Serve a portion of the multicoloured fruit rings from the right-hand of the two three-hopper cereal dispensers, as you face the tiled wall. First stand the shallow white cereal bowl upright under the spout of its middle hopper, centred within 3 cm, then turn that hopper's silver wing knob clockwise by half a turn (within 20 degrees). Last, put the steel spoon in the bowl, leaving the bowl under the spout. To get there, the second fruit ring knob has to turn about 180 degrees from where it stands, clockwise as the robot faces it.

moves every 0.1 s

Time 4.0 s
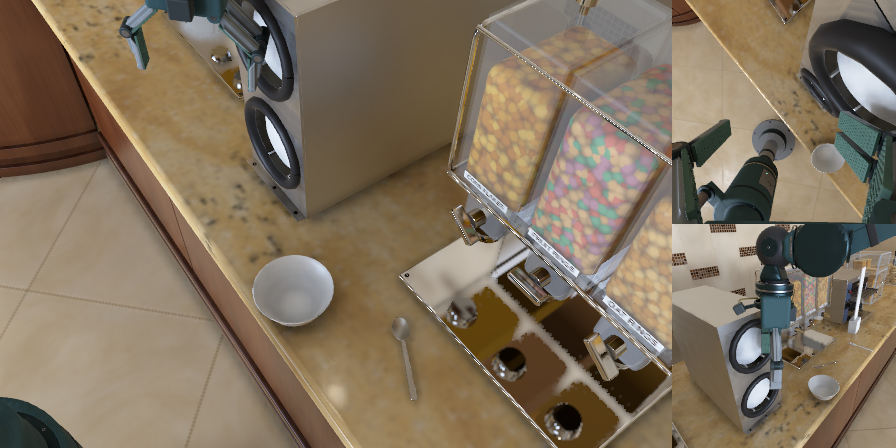C551 R445656451492599511599510490164e379527311

hold
R498500498500498500497
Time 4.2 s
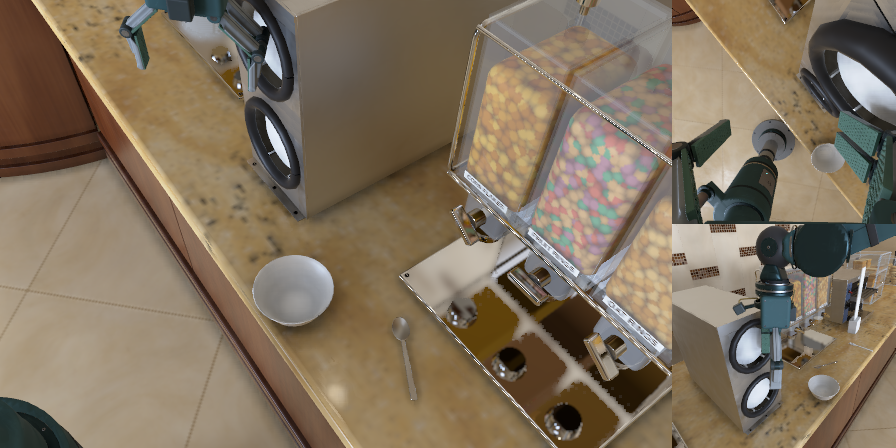C551 R445656451491599511599510491164e379527311

R495500494501495499491
R492500489502490498500
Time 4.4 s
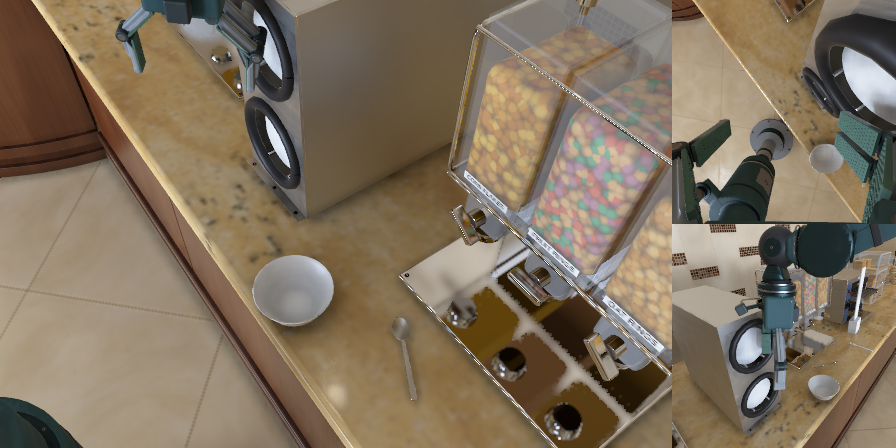C551 R444656449492599511600509496163e378527310

R488501483502484497483
R488502479502478496500
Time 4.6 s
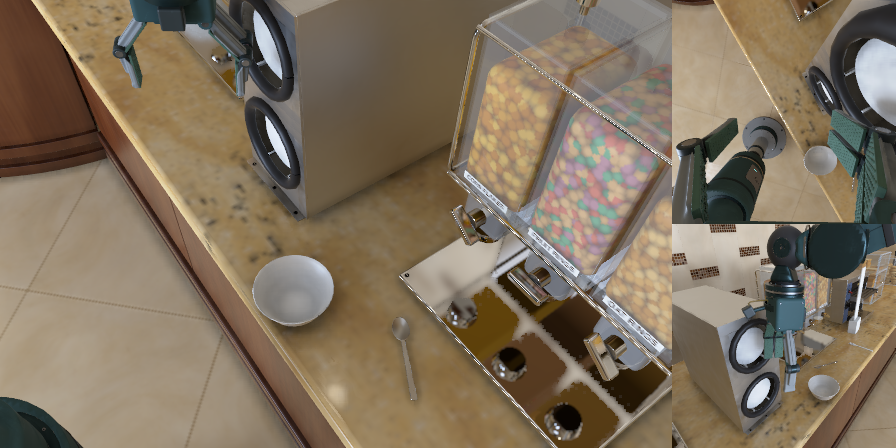C551 R441656445493599512599506511147e375527305

R489503476503474495493
R495506477503472495500
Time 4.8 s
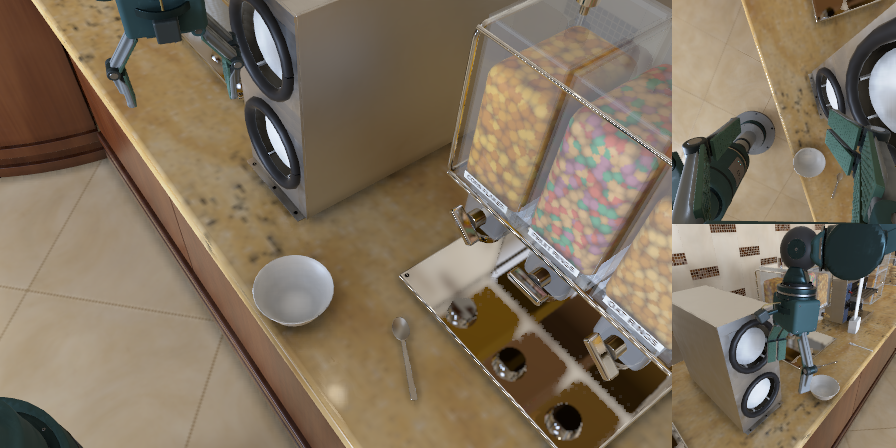C551 R439657441494599513596502527140e372527299

R501508478503471494494
R506509481503470494500
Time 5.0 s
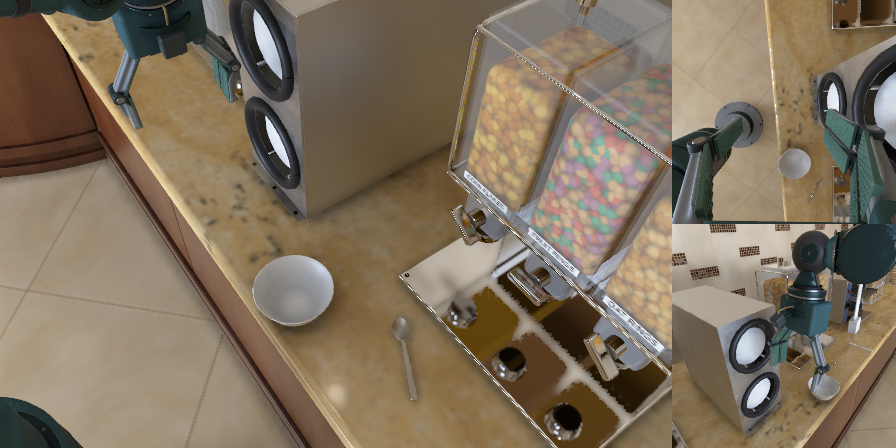C551 R440659435496599515585495553134e369528295

R506508481502470493493
R508509483501471493500
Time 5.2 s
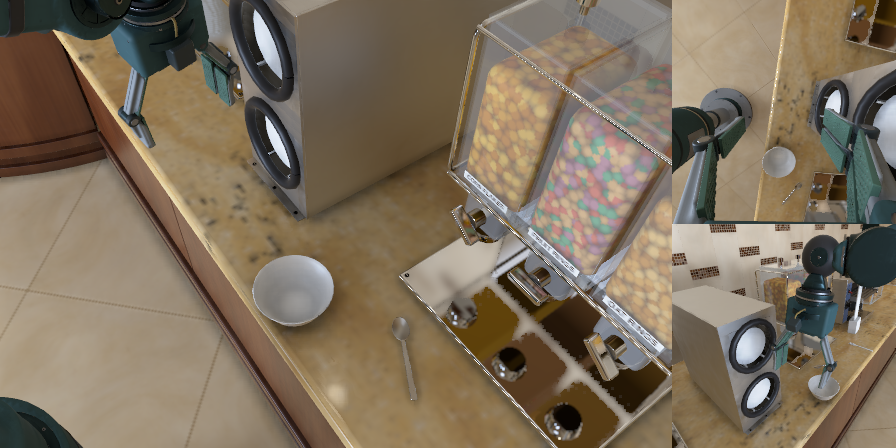C551 R441661431498599516569490571127e367528291

R507509482501471492493
R508509482501471492500
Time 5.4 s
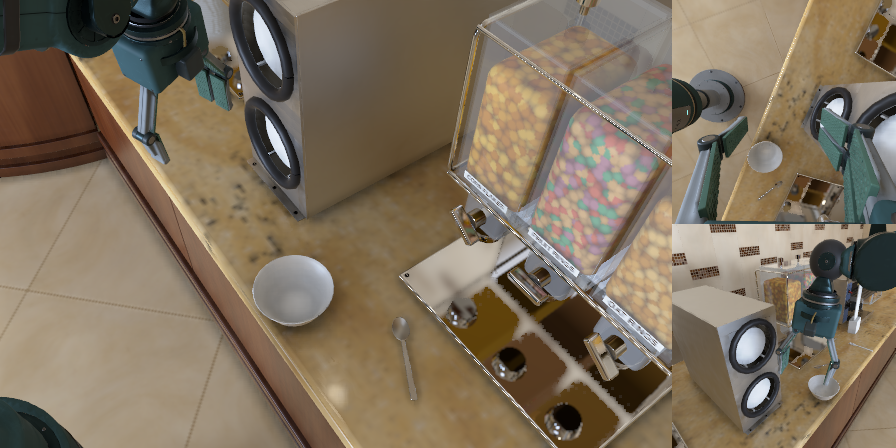C551 R443663427499598517550485585120e365529289

R507509481501472492493
R508510483501472491500
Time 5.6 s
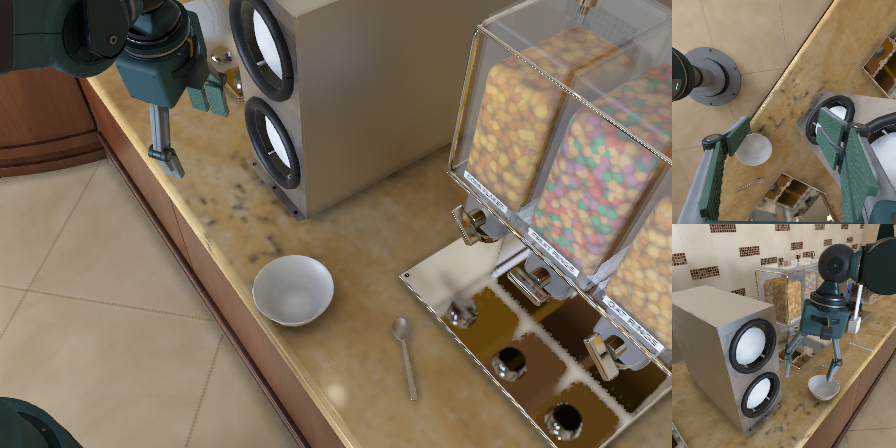C551 R445666423501598519529481594113e362530287

R507509482500471491494
R508509482499471491500
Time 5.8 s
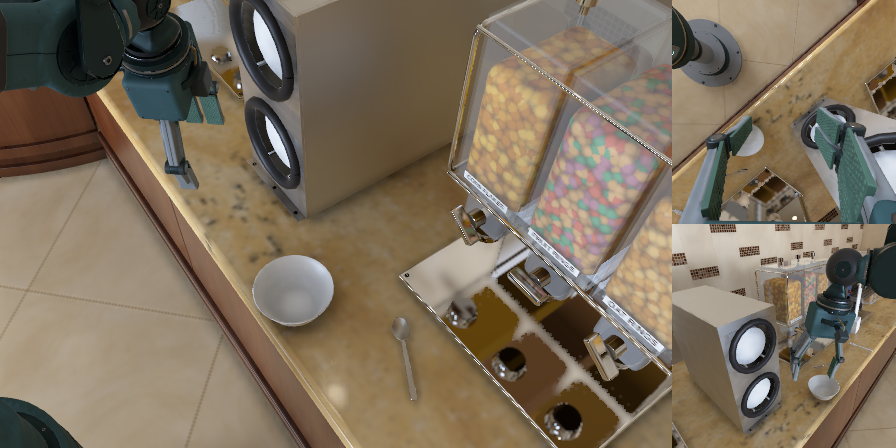C551 R446668419503598520505480598108e360530284

R507509482499472490494
R507509482499472490500
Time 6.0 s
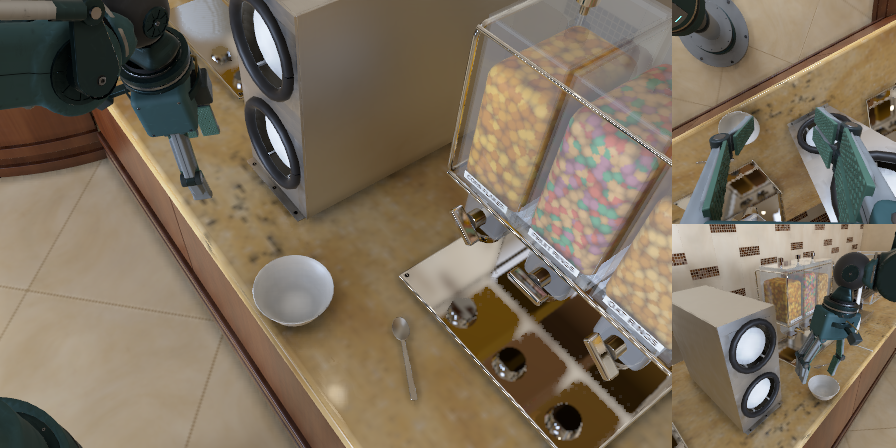C551 R448670415506598521482480596102e357531282

R508509482498472490493
R508509482498472490500
